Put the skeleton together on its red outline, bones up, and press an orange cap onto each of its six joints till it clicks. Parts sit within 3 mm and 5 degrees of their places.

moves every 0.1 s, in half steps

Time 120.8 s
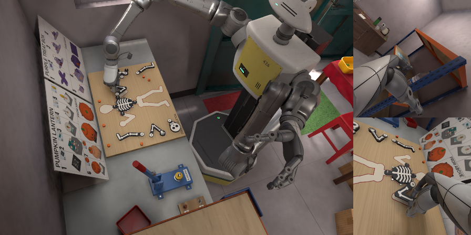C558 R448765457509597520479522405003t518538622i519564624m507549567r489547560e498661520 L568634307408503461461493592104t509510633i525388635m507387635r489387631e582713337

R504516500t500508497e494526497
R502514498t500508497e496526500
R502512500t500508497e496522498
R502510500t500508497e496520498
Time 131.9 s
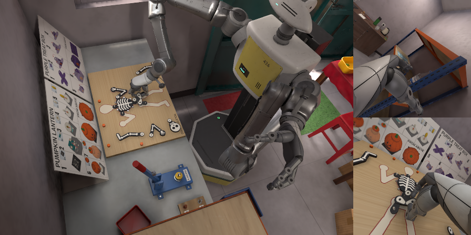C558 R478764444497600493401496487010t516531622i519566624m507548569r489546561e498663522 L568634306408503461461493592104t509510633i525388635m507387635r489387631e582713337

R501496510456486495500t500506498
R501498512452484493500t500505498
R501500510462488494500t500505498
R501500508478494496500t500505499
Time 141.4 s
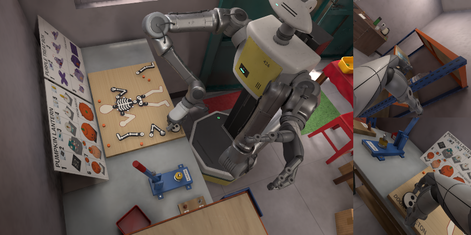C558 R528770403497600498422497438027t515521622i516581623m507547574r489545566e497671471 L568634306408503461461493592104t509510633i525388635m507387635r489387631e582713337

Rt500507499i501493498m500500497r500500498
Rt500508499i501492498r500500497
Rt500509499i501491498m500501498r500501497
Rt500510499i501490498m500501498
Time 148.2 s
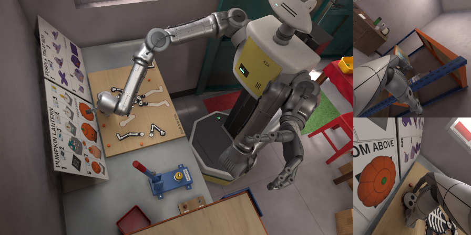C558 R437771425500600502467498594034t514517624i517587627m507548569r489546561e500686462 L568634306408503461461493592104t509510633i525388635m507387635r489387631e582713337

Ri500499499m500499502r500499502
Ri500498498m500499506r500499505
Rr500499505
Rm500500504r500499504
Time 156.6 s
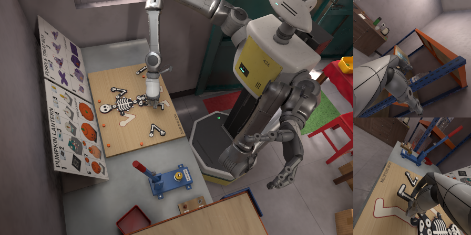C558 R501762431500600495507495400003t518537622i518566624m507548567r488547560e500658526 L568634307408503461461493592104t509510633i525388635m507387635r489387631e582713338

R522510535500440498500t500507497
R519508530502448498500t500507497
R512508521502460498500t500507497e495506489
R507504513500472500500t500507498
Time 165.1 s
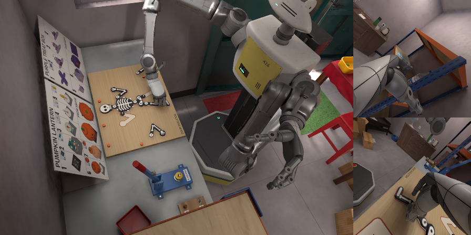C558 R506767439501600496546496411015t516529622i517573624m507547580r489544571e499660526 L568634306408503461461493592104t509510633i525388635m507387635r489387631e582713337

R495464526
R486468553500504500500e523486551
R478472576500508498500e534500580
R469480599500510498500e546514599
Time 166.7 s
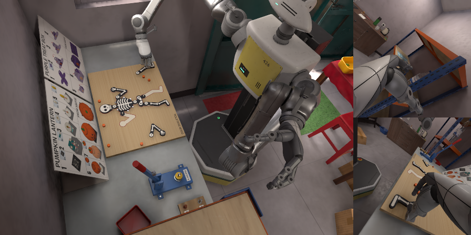C558 R486765503501600495527495404015t516529622i517573624m507547580r489544571e527660568 L568634307408503461461493592104t509510633i525388635m507387635r489387631e582713337

R502498500
hold
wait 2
R502504498
R502510498
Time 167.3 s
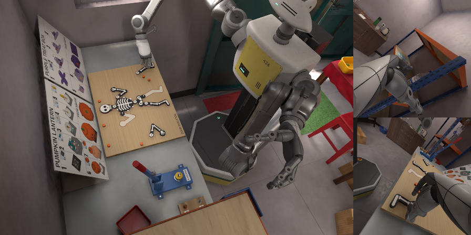C558 R486765503501600496527496404015t516529622i517573624m507547580r489544571e527661568 L568634307408503461461493592104t509510633i525388635m507387635r489387631e582713337

R502516500
R502520500
R502520498
R502518498500500502500
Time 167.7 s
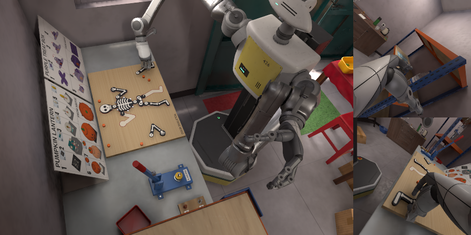C558 R485770503501600496527495404015t516529622i517573624m507547580r489544571e525663567 L568634307408503461461493592104t509510633i525388635m507387635r489387631e582713337

R504514498
R504512500
hold
hold
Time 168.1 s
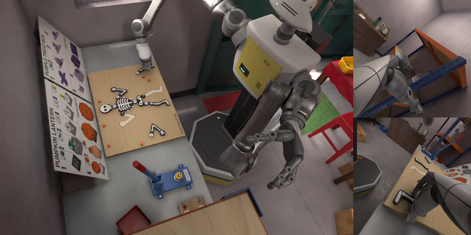C558 R485772503500600496527496404015t516529622i517573623m507547580r489544571e524664566 L568634307408503461461493592104t509510633i525388635m507387635r489387631e582713337

Rt500503501i500497500
Rt501504501i501495500
hold
Rt501504500i501495500
Rt500504500i500495500
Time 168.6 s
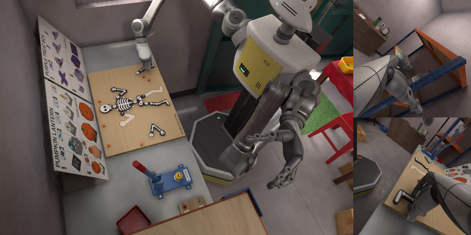C558 R485772503500600496527496404012t516530622i518569624m507547580r489544571e524664566 L568634307408503461461493592104t509510633i525388635m507387635r489387631e582714338

Rt501504500i500495500
Rt500504500i500495500
Rt501504500i501495500
hold
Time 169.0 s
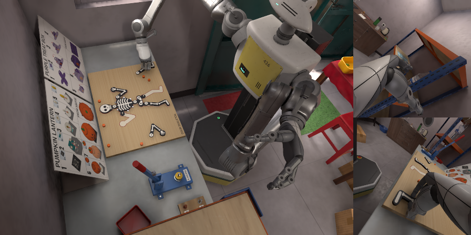C558 R485772502501600495527495404006t517535622i518566624m507547580r489544571e524664566 L568634306408503461461493592104t509510633i525388635m507387635r489387631e582713337

Rt500501500i500499500
Rt500503499i500496498m500500499r500500499
Rt500505498i501493497m500500496r500500497
Rt500506498i501492497
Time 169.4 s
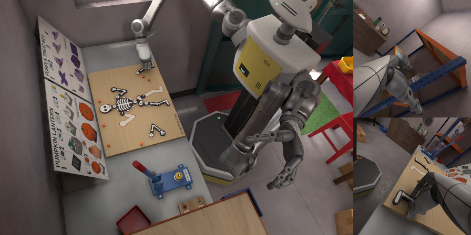C558 R485772502501600495527495404004t517536621i519565623m507547578r489544570e524664566 L568634307408503461461493592104t509510633i525388635m507387635r489387631e582713337

Rt500506499m500500497r500500497
Rt500506499m500500497r500500497
Rt500506499m500500497r500500497
Rt500506499m500500497r500500497
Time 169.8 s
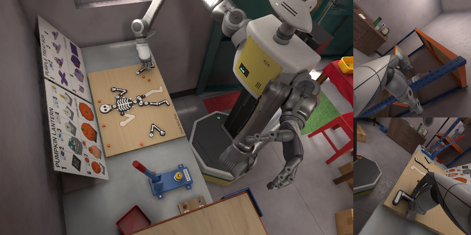C558 R485772502501600495527496404004t517536621i519565623m507547574r489544566e524664566 L568634307408503461461493592104t509510633i525388635m507387635r489387631e582713337

R504498500t500506499m500500497r500501497
R504492500
R504482500t500506498m500500497r500501497
R502472500t500507497i501492497m500500497r500501498
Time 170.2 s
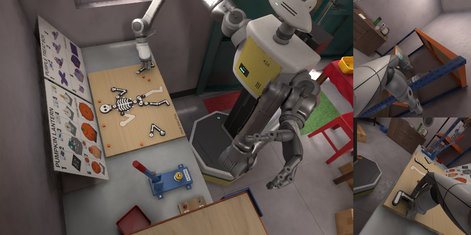C558 R485770503501600496527496404004t517536622i519564623m507547571r489545562e525663567 L568634307408503461461493592104t509510633i525388635m507387635r489387631e582713337

R505466494
R508464485t500507498m500501498r500501499
R512466467500502500500
R518472446500506500500e491490489
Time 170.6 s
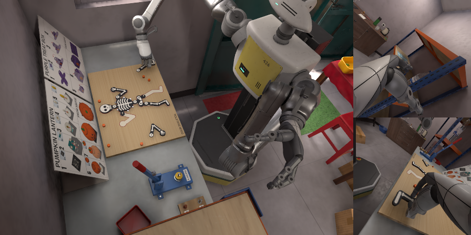C558 R487764499500600496526496404004t517536622i519564623m507548568r489546561e527660568 L568634307408503461461493592104t509510633i525388635m507387635r489387631e582713337

R524476424500508500500e484490482
R528482410500510500500e475492473
R530488405500510500500e467500468
R530496403498510500500e460504460
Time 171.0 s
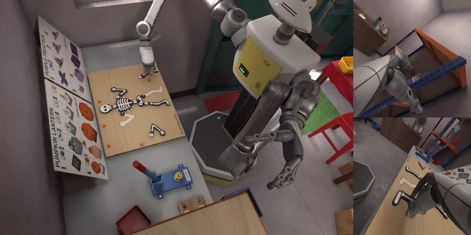C558 R492760481500600496519496402004t517536622i519564623m507548568r489546560e522658563 L568634306408503461461493592104t509510633i525388635m507387635r489387631e582713337

R532504409498510500500e458508457
R529510419500510500500
R523512434500508500500
R517514454
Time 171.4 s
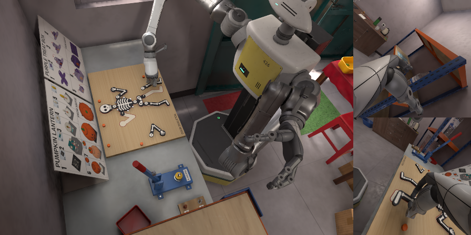C558 R497762464501600497513496401004t517536622i519564623m507548568r489546560e514660554 L568634307408503461461493592104t509510633i525388635m507387635r489387631e582713337

R511510471498502502500
R508506485498502502500
R505500494
R502498498
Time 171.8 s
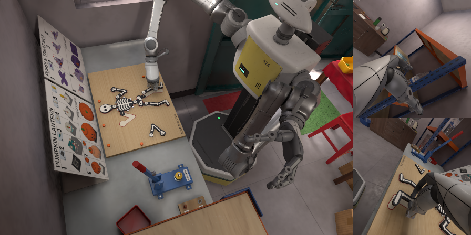C558 R498764460500600496511496401004t517536622i519564623m507548568r489546560e512661551 L568634307408503461461493592104t509510633i525388635m507387635r489387631e582713337

hold
hold
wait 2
R502504498
R502510498500502500500
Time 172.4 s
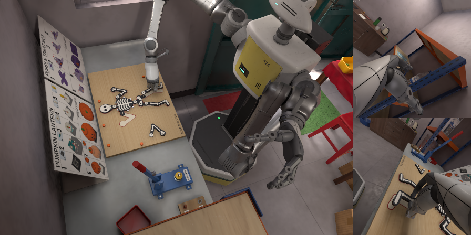C558 R498765460500600496511496401004t517536622i519564623m507548568r489546560e512662551 L568634307408503461461493592104t509510633i525388635m507387635r489387631e582713337

R502514498
R502514498
R504514500
R504512500
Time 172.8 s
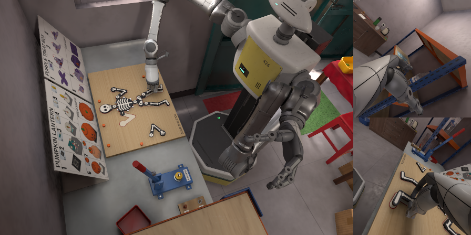C558 R498769460500600496511496401004t517536622i519564623m507548568r489546560e511664551 L568634307408503461461493592104t509510633i525388635m507387635r489387631e582713337

R502512500
R502512500
R502510500
R502506498
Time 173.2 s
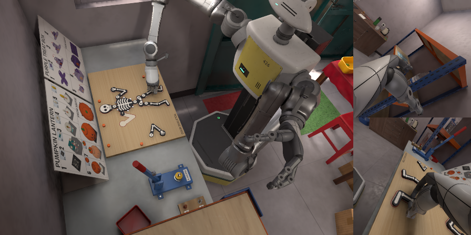C558 R498771460500600496510496401004t517536622i519564623m507548568r489546560e510667551 L568634307408503461461493592104t509510633i525388635m507387635r489387631e582713337

hold
hold
hold
hold
R502498500i501493498r500501500
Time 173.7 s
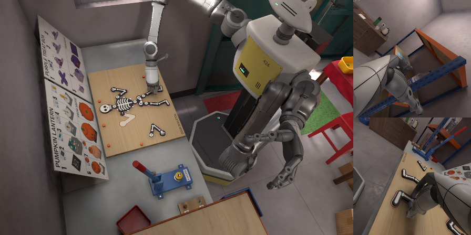C558 R498772460500600495511496401004t517536622i519564623m507548568r489546560e510667550 L568634307408503461461493592104t509510633i525388635m507387635r489387631e582713337

hold
Rt500508497
hold
Rt500506498i501495498
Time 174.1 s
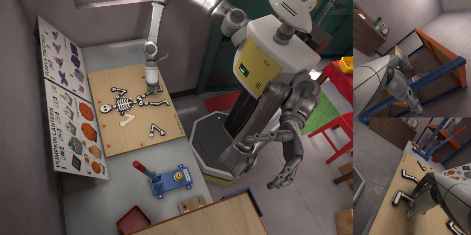C558 R498772460500600495511495401004t517536622i519564624m507548568r489547560e510667550 L568634307408503461461493592104t509510633i525388635m507387635r489387631e582713337

Rt500502499i500498499
Rt500499500i500501500
hold
Rt500499500i500501500
Rt500499500i500501500
Rt500497500i500503500
Rt499493500i499509500m500499504r500499503
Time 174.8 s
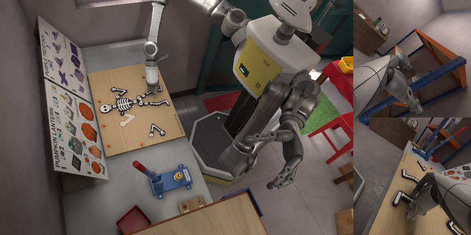C558 R498772460500600495511495401007t517533622i518566624m507548568r489547560e510667550 L568634307408503461461493592104t509510633i525388635m507387635r489387631e582713337

Rt499495500m500499506r500497506
Ri499504500m500500506r500497507
Rm500500507r500498507
Rt500499501m499500506
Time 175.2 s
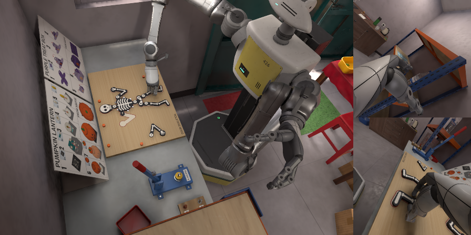C558 R498772460500600496511496401015t516529622i517573624m507548575r489544568e510667550 L568634307408503461461493592104t509510633i525388635m507387635r489387631e582713337

Rt500498501m499499505r500500503
Rm500500503
Rr500500501
hold
R502492500
